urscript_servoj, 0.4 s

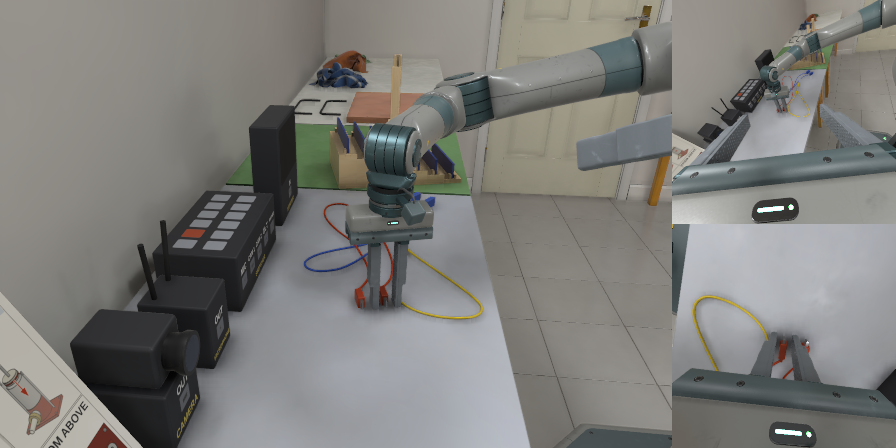R joints 75 5 -83 80 -106 92 -33, 616 68 16, 0 0 -100, 96 28 0, 26. L joints 1 65 51 127 -54 86 -26, 389 375 382, 43 -78 -46, -90 -43 -13, 128. Torso joints 665. Base. Camera 599 839 533, 11 -89 -44, -99 -13 0
servoj([1.3079, 0.0949, -1.4558, 1.3965, -1.8492, 1.6067, -0.5742]) # right
rq_move(204) # right
servoj([0.0090, 1.1401, 0.8822, 2.2144, -0.9390, 1.5031, -0.4471]) # left
rq_move(0) # left
set_torso([0.665])
set_base([0.000, 0.000, 0.0000])

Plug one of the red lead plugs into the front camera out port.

servoj([1.3086, 0.0967, -1.4559, 1.4001, -1.8475, 1.6088, -0.5724]) # right
rq_move(255) # right
set_base([0.000, 0.000, 0.0005])
